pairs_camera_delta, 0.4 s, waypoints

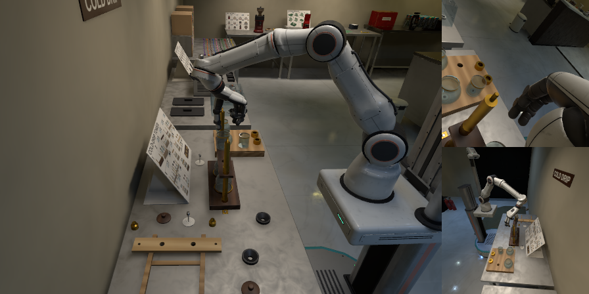R 31 -104 1212, -3 85 53, 81 -29 51, 72, tips 21 19 176, 34 113 178, 9 113 178, -14 56 94, -30 56 85. Base. Camera 840, 3 -85 -53

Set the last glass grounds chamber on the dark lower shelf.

position x=+91 y=-13 z=+128 rotation rx=+0.8 ry=-17.8 rz=-11.1 grip=+1 thumb thumb_x=+0 thumb_y=+0 thumb_z=+0 index index_x=+0 index_y=+0 index_z=+0 middle middle_x=+0 middle_y=+0 middle_z=+0 ring ring_x=+0 ring_y=+0 ring_z=+0 little little_x=+0 little_y=+0 little_z=+0 | base forward=+0 left=+0 turn_left=+0.0
